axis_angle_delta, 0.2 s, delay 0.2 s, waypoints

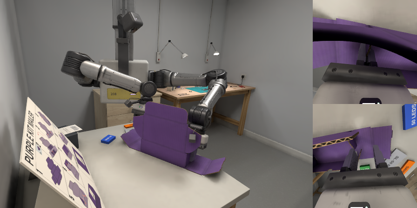R 447 103 94, 24 -17 -95, -59 -80 -1, 42. L 599 306 21, 24 -18 -95, -59 -81 0, 3. Base. Camera 1232 89 437, -95 10 -29, 9 99 4

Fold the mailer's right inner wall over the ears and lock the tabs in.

right position: -3.5 -5.1 -2.2; rotation: -0.03 0.84 0.55 0.8; gripper: 5.0
left position: -0.2 -0.2 -0.9; rotation: -0.27 -0.71 -0.65 0.7; gripper: 0.0
base: 0.0 0.0 0.0
